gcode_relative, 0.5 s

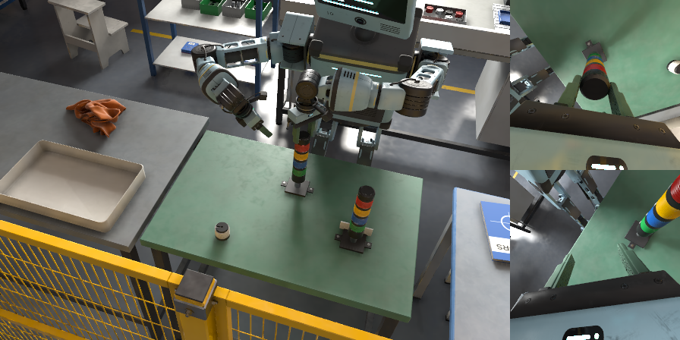R 343 -278 1003, -40 43 -81, 73 69 0, 78. L 409 -119 1056, 1 1 -100, 77 -63 0, 49. Base. Camera 1543 65 2063, -67 -21 -72, -30 95 1

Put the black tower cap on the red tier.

T2 G91 G1 X0.1 Y0.6 Z0.1 A0.3 B0.5 C-51.6 S35.4
